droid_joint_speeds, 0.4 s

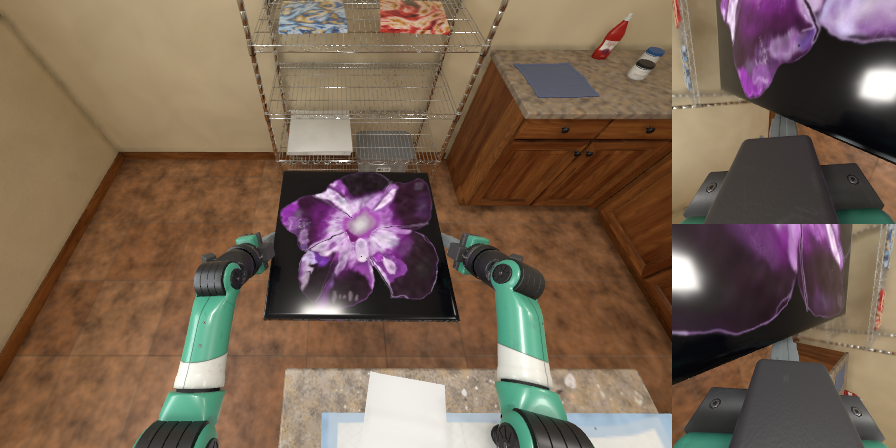R joints 13 41 53 25 -51 -105, 623 -265 1166, 73 17 -67, 69 -19 70, 0. L joints 0 37 60 13 -50 -87, 623 156 1168, 73 -17 -67, -69 -18 -70, 0. Torso joints 560. Base. Head 0 57. Camera 269 0 1783, 54 0 -84, 0 -100 0

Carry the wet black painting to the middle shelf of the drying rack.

[0.00, 0.00, 0.00, 0.00, 0.00, 0.00, 1.00, 0.00, 0.00, 0.00, 0.00, 0.00, 0.00, 1.00, 0.000, 0.328, -0.001, -0.003, 0.00, 0.00]
